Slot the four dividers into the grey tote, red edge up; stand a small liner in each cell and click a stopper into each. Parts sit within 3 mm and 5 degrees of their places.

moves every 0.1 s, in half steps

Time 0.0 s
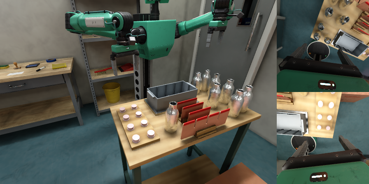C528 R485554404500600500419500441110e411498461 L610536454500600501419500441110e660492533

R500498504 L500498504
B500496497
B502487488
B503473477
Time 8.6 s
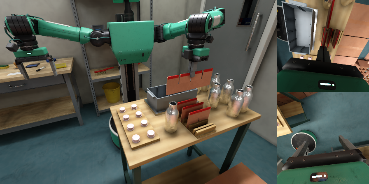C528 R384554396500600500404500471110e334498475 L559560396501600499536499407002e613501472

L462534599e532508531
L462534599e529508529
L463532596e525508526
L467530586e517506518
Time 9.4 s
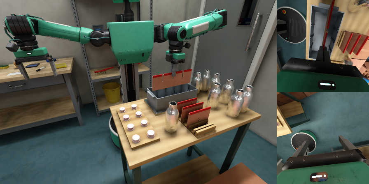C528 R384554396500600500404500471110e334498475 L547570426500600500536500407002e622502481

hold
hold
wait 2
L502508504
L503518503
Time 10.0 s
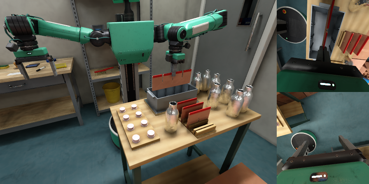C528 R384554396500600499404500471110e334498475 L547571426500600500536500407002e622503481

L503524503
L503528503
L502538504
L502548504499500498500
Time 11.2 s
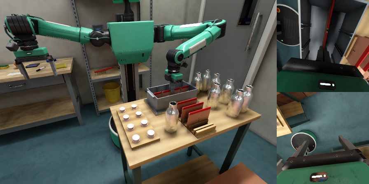C528 R384554396500600499404500471110e334498475 L548597426500600500536500407002e621515477

hold
hold
L501506502500500500522
hold
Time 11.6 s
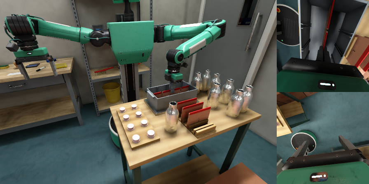C528 R384554396500600499404500471110e334498475 L548597426500600500536500407005e621516477

hold
hold
L502494504
L502482504
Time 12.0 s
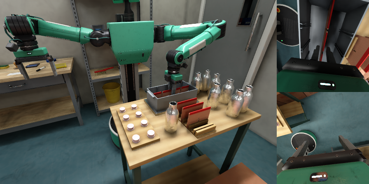C528 R384554396500600499404500471110e334498475 L547598426500600500536500407024e621516477

L503464501
L505438496
L509420487
L524428460
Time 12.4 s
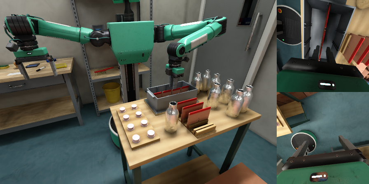C528 R384554396500600500404500471110e334498475 L548587425500600500536500407024e622511479

L538452434
L549482416e485496483
L553502409
L548514418
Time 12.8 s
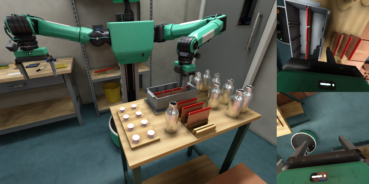C528 R384554396500600500404500471110e334498475 L558581408500600500536500407024e620509476

L541514431
L530508451
L518506472
L508504490
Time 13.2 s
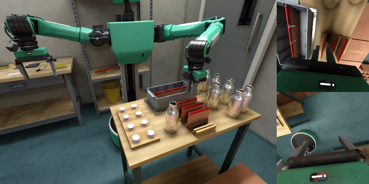C528 R384554396500600499404500471110e334498475 L564584396500600500536500407024e616512472

L504500498
hold
hold
hold
L500512500
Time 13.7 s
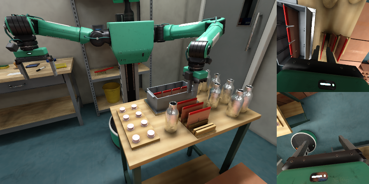C528 R384554396500600500404500471110e334498475 L564584396500600500536500407024e616512472

L502528499
L502546499501500502500
L502556499
L500546500
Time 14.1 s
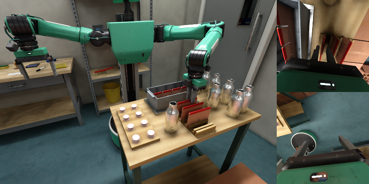C528 R384554396500600500404500471110e334498475 L564594395499600501536501407024e616517471

L499528503
L500512504
L502504504
hold
L501498502500500500476
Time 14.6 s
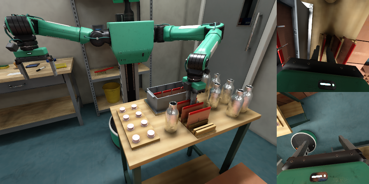C528 R384554396500600500404500471110e334498475 L564597395499600500536501407024e616519470

hold
hold
hold
hold
hold
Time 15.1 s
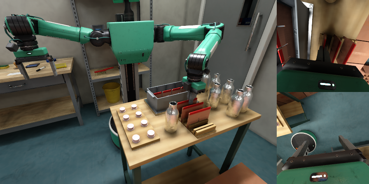C528 R384554396500600500404500471110e334498475 L564597395500600500536501407002e615519470

hold
hold
L501482502e497486499
L501462502
L499430503
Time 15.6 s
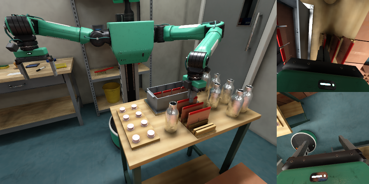C528 R384554396500600500404500471110e334498475 L564593395500600501536501407002e615517470

L496408506
L487404515500510500500
L473420523500522500500
L466444527500540500500
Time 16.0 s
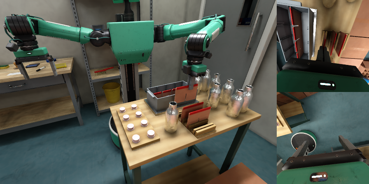C528 R384554396500600499404500471110e334498475 L561575397500600500529500404002e616508473

L464464528500556500500
L464480528500564500500e494490496
L463488526500566500500e493494494
L464494528500568500500e492498493
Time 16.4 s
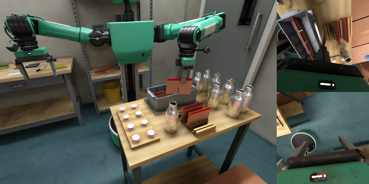C528 R384554396500600500404500471110e334498475 L553570403500600500484500401002e615506472

L462498528500568500500
L464500528500568500500
L464502528500568500500
L464500528501568502500
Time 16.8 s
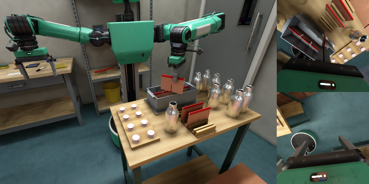C528 R384554396500600500404500471110e334498475 L545570408500600500438500422002e614507471

L464500528501566502500
L464500528500560500500
L464500528500552500500
L469500523500534500500
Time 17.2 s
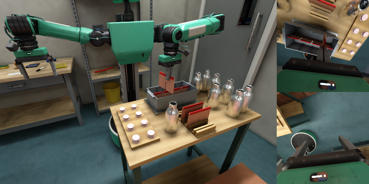C528 R384554396500600500404500471110e334498475 L537570414499600500410499457002e612508469

L476502520500518500500e490494492
L488500512
hold
hold
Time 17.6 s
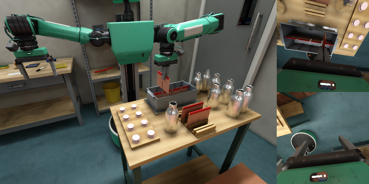C528 R384554396500600500404500471110e334498475 L534570416499600500407500464002e611507468

hold
hold
L501508502
L501516502
L501524502
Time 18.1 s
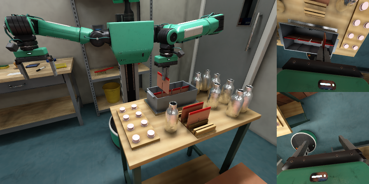C528 R384554396500600499404500471110e334498475 L534572416499600500407500464002e611508468

L502528504
L502538504
L502548504
L501564502
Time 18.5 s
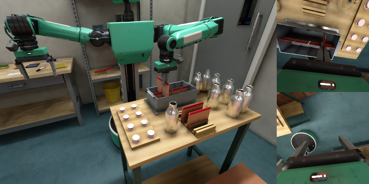C528 R384554396500600499404500471110e334498475 L534581416499600500407500464002e611512467

L501574502
L501570502
L501554502
L501536502
